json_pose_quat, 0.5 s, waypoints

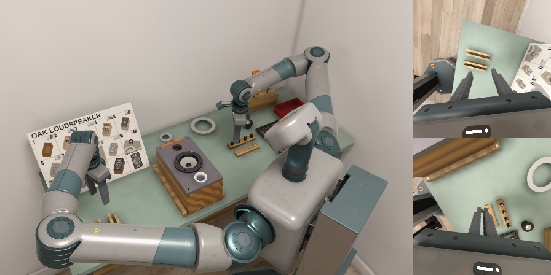R 443 -302 926, 0 0 -100, 64 -77 0, 8. L 601 304 987, 0 0 -100, 100 5 0, 56. Base. Camera -169 681 1990, 46 -58 -68, -77 -64 2
{"right": {"position": [0.443, -0.302, 0.926], "rotation": [0.001, 0.940, 0.341, 0.001], "gripper": 0.008}, "left": {"position": [0.601, 0.304, 0.987], "rotation": [0.001, 0.689, 0.725, 0.001], "gripper": 0.056}, "base": [0.000, 0.000, 0.000]}

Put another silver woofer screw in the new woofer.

{"right": {"position": [0.460, -0.134, 1.015], "rotation": [-0.001, 0.940, 0.341, 0.001], "gripper": 0.007}, "left": {"position": [0.600, 0.304, 0.987]}}
